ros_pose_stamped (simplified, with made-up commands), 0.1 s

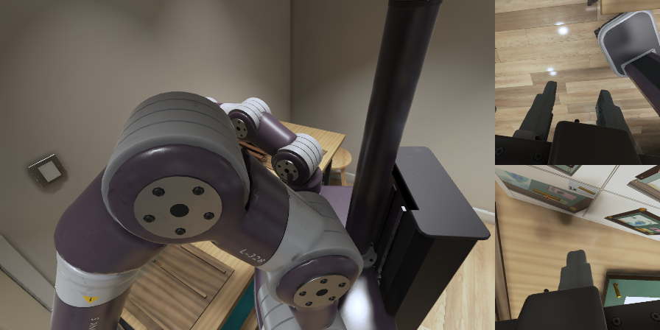R 481 -394 87, 1 0 -100, -14 -99 0, 0. L 318 272 319, 0 0 -100, -67 -74 -1, 50. Base. Camera 77 365 870, 16 -78 -60, -99 -14 -9
right_pose: {position: {x: 0.4807, y: -0.3935, z: 0.0868}, orientation: {x: -0.998, y: 0.070, z: -0.006, w: 0.001}}
right_gripper: {position: 0.0000}
left_pose: {position: {x: 0.3179, y: 0.2721, z: 0.3187}, orientation: {x: -0.934, y: 0.357, z: -0.001, w: 0.002}}
left_gripper: {position: 0.0499}
base: {forward: 0.0000, left: 0.0000, turn_left: 0.000}

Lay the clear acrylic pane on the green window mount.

right_pose: {position: {x: 0.4788, y: -0.3965, z: 0.0864}, orientation: {x: -0.997, y: 0.071, z: -0.006, w: 0.002}}
left_pose: {position: {x: 0.3159, y: 0.2687, z: 0.3203}, orientation: {x: -0.934, y: 0.358, z: -0.002, w: 0.004}}
base: {forward: 0.0286, left: 0.0483, turn_left: 0.049}
